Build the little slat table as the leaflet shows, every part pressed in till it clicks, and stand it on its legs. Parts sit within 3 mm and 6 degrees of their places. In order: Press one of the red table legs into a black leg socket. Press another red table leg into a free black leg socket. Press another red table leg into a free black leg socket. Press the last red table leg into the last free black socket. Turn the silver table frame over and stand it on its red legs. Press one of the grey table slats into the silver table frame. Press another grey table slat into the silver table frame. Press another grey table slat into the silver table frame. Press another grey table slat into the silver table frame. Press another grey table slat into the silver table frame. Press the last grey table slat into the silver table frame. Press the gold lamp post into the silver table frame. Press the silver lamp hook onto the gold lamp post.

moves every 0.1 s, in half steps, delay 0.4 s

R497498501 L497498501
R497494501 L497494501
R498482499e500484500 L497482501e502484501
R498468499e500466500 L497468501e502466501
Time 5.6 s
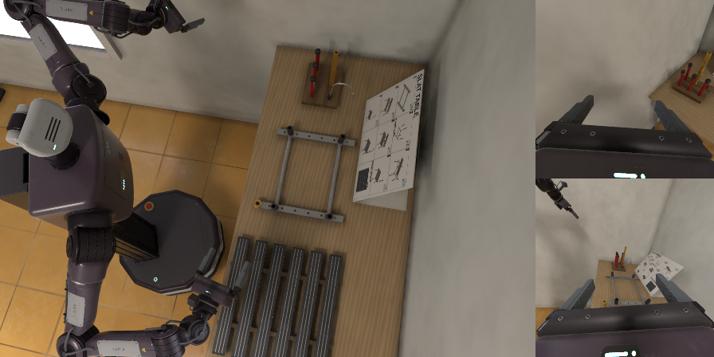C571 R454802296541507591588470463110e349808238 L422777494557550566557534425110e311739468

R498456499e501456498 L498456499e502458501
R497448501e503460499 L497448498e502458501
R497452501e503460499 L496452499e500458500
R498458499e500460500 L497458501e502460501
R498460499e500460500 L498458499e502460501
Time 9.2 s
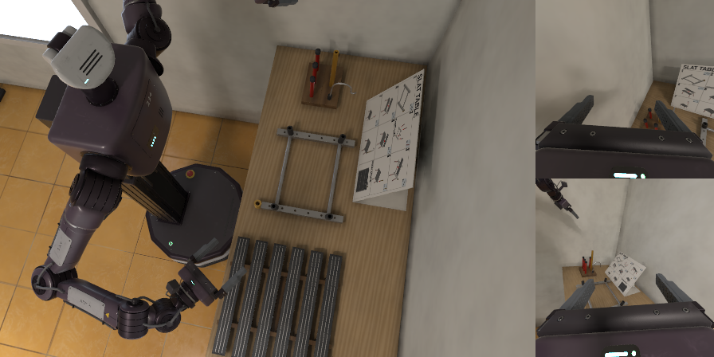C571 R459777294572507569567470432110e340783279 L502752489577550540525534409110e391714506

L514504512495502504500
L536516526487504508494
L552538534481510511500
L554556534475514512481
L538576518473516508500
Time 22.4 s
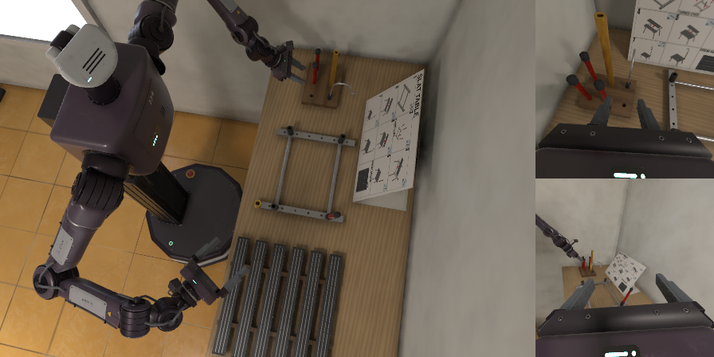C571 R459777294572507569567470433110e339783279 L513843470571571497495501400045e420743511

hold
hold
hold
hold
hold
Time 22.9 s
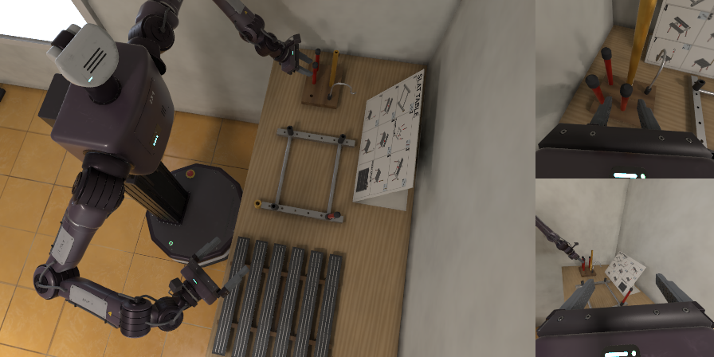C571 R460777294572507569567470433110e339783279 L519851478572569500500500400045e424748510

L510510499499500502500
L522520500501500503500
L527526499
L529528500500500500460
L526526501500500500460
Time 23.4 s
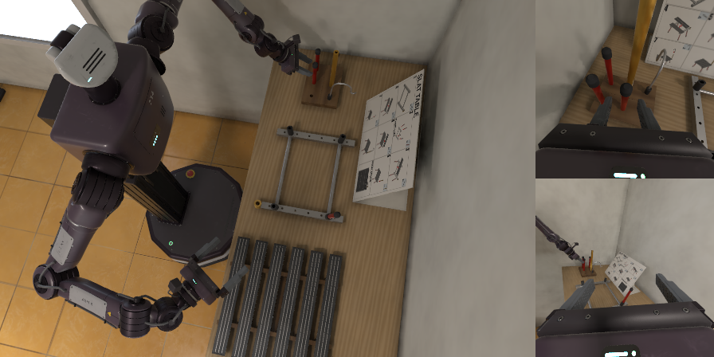C571 R460777294572507569567470433110e339783279 L519851478572569500500500400045e425749510

L519520501500500500460e525516488
L507510500
L502500501500500500460
L496498499500500500472
hold
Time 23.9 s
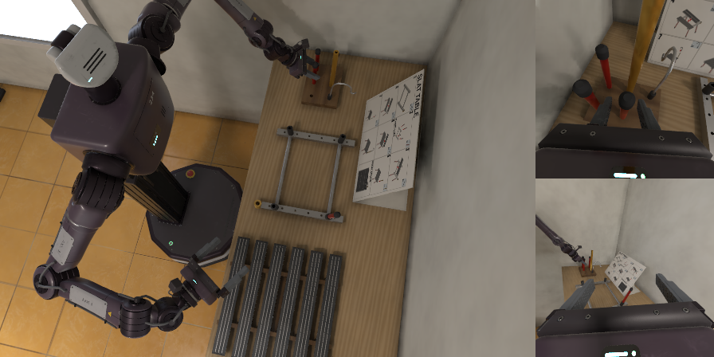C571 R460777294572507569567470433110e339783279 L527859478571570500500500400045e432755506

L498498499
hold
hold
hold
hold
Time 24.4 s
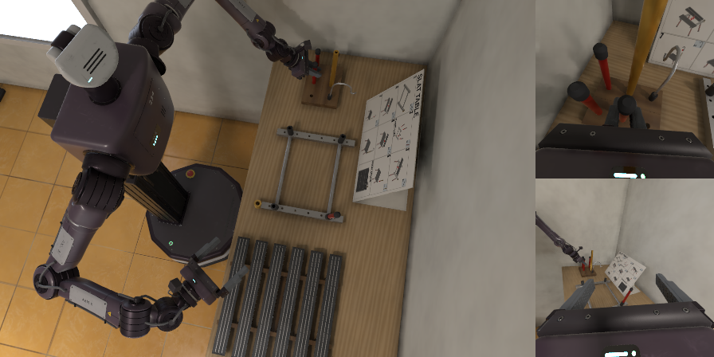C571 R459777294572507569567470433110e339783279 L528859478571570500500500400015e432755506

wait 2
L497478501
L497456501
L499442497
L502434487499502502500
L510438459498504503500
L521450432495506504500
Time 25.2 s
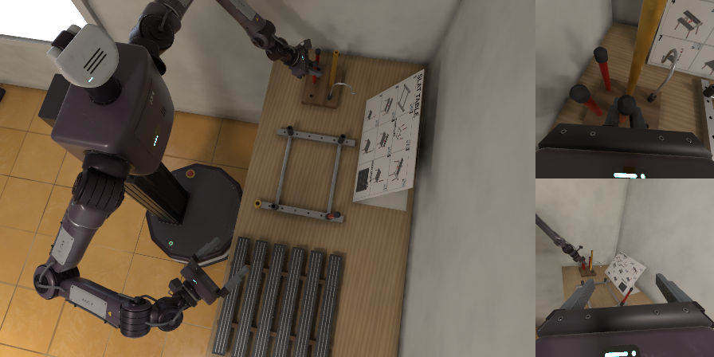C571 R460777294572507569567470433110e339783279 L528855478571570500500500400015e430753507

L530466415494508506500
L536480409494508506500
L540490411495508504500
L543498413495508504500
L543504413494508506500
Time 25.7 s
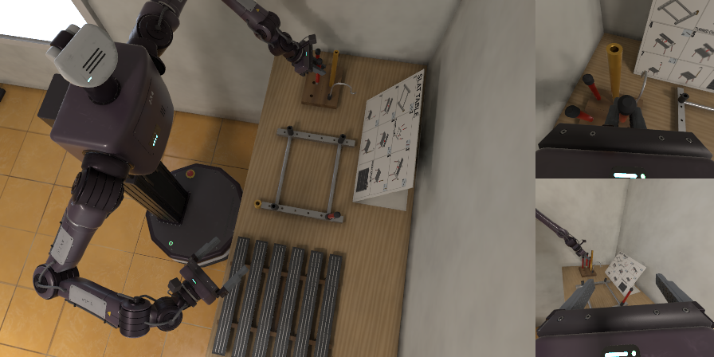C571 R459777294572507569567470432110e339783279 L532841465569572494495497400015e431751507

L546506413495508504500
L546508416497508505500
L545506417494508506500
L543498421493510507500e556514441
L538496429493510507500e549506444
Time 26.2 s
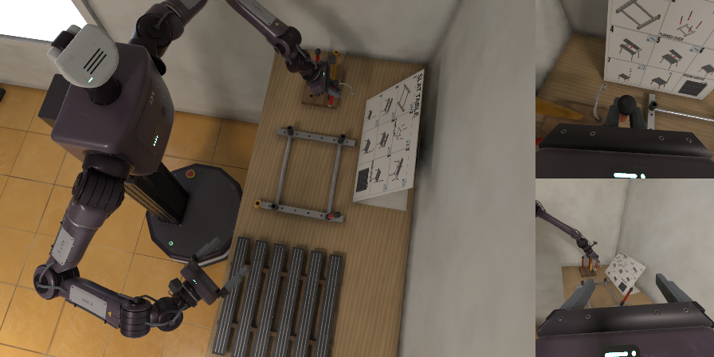C571 R460777294572507569567470433110e339783279 L545841440565575485488491401015e447760497

L526502450494508506500
L512512472495506504500
L502508489
hold
hold
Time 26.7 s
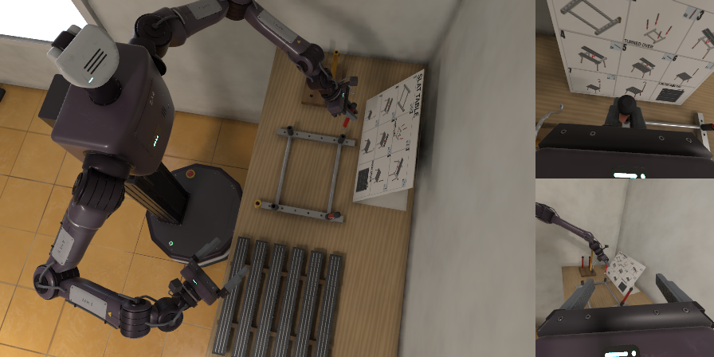C571 R460777294572507569567470432110e339783280 L557842420558578476480485403015e460764483

L496498502500502500500
hold
hold
L497514501
L496528499501500503500
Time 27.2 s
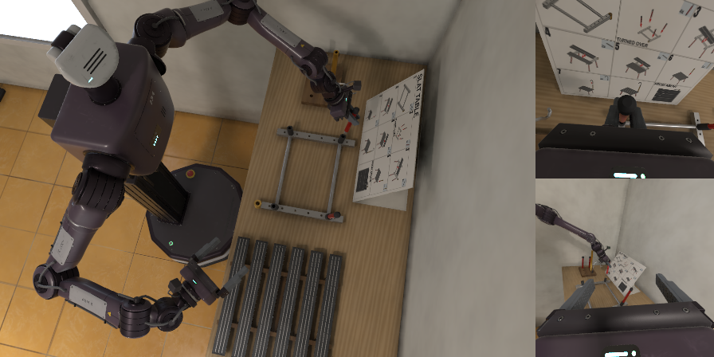C571 R459777294572507569567470432110e339783280 L557843418557578474478483404015e461765481

L494532498
L495528497
L492526497
L491522499
L494522498
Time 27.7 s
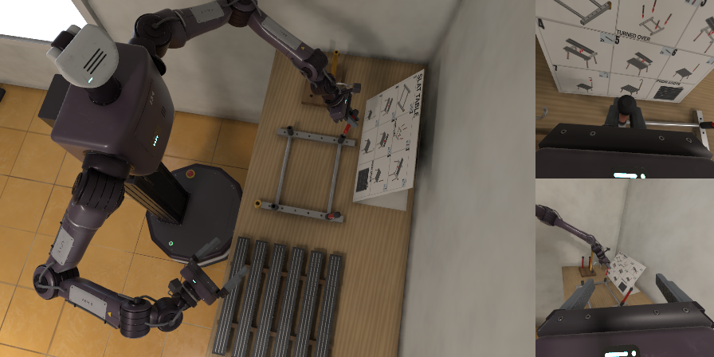C571 R460777294572507569567470432110e339783280 L557848418556579474478483404015e461767480

L496520499
L496512499
hold
hold
L497506501501500503520
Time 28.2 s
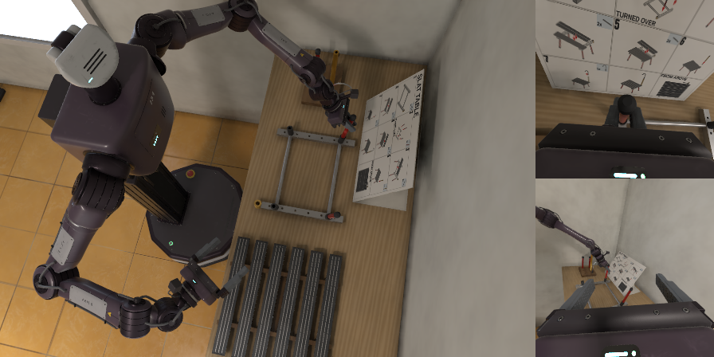C571 R459777294572507569567470433110e339783280 L556854417556578474478483404015e461769478

L499502502
L499500502
L499500502500500500500
hold
L493492503
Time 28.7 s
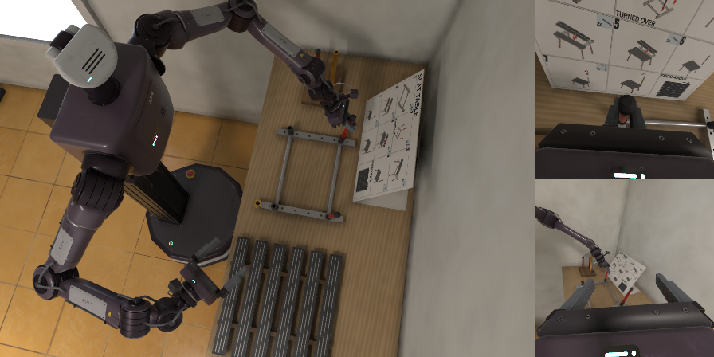C571 R459777294572507569567470432110e339783279 L556854417556579474478483404017e461769478

L483478508
L473464516
L461452527499500497500
L450446539499500497506
L443456561502500497500
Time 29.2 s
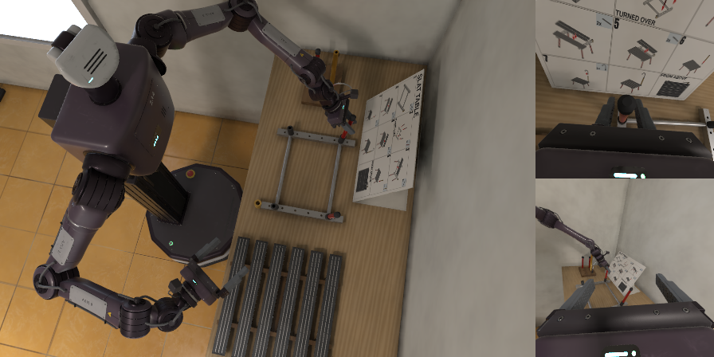C571 R459777294572507569567470432110e339783280 L554853417556579474478483404035e460768480

L442468579502498497509
L443480589502498497500
L445486591503500495500
L447490590504500493500
L449492591504498493500
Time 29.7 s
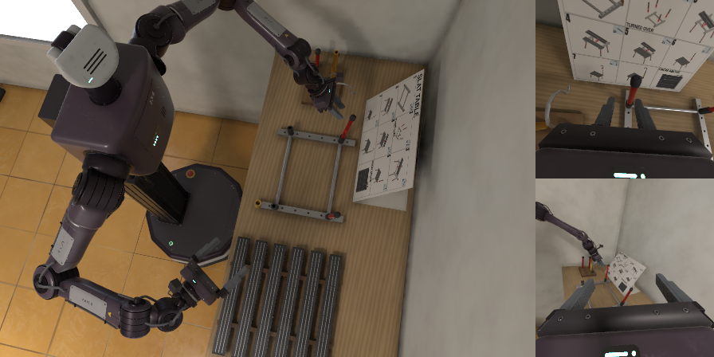C571 R459777294572507569567470433110e339783280 L541841431558577475479485403044e448760496

L450496594503498495500
L453498596504498493500
L456500595506498492500
L457506597506498492500
L465514599504498491500
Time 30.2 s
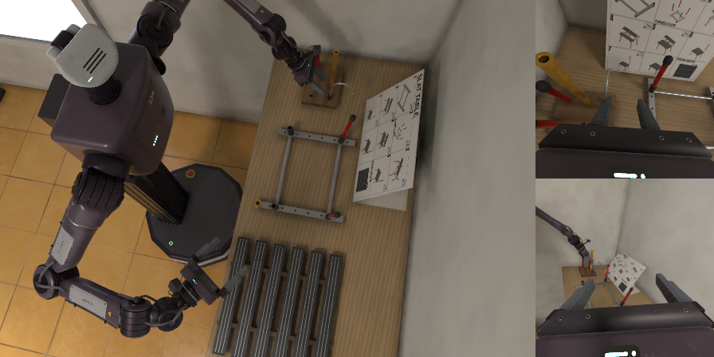C571 R459777294572507569567470433110e339783279 L527838457563575479479490403044e428748509

L478522598504498491500
L497536587506498492500
L513544571506498492500
L522542539503498495500
L524532511
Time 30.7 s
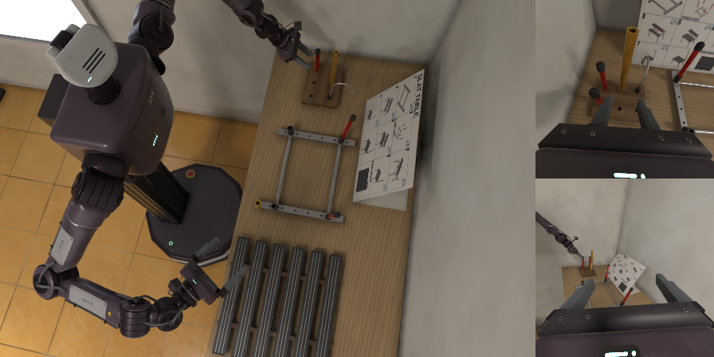C571 R459777294572507569567470433110e339783279 L517841484569570484481496402044e417740512

L514516500
hold
hold
hold
hold
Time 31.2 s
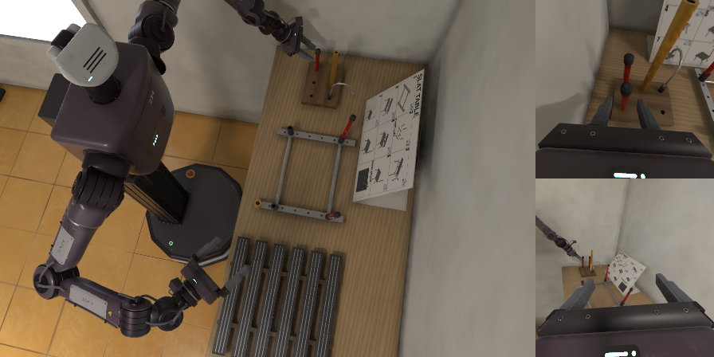C571 R460777294572507569567470433110e339783279 L522851494572568486482499402044e423746511

hold
L511508495
L522520493503500499500
L527526492
L530528494500500500460
